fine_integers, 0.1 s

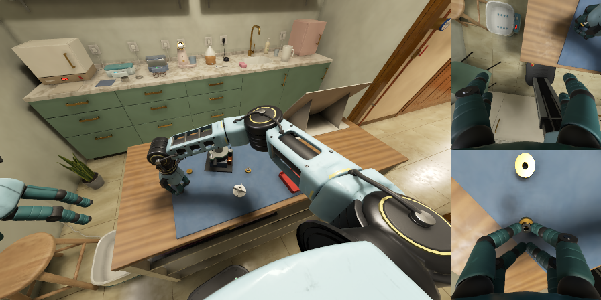R 485 -12 34, 1 0 -100, -72 -69 -1, 11, tips 19 -13 130, 19 14 130, -19 6 130, -19 -6 131. L 352 214 296, 0 0 -100, 0 -100 0, 112, tips 19 66 131, 19 -66 131, -19 -66 131, -19 66 131. Base. Head -28 47. Camera 124 -37 584, 60 -33 -73, -47 -88 0
48452,-1221,3368,-28864,12297,-110,1064,1868,-1301,13037,1857,1383,13046,-1857,623,13046,-1857,-587,13067,35182,21412,29554,31405,12,-24,11170,1857,6611,13104,1857,-6606,13105,-1857,-6606,13105,-1857,6615,13101,0,0,0,-4941,8121

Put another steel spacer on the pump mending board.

48457,-1223,3230,-28856,12289,-77,0,1868,-1101,12937,1857,1034,12896,-1857,273,12896,-1857,-237,12917,35225,21400,29545,31413,12,-38,11170,1857,6611,13104,1857,-6606,13105,-1857,-6606,13105,-1857,6615,13101,-1,-10,-1,-4914,8123
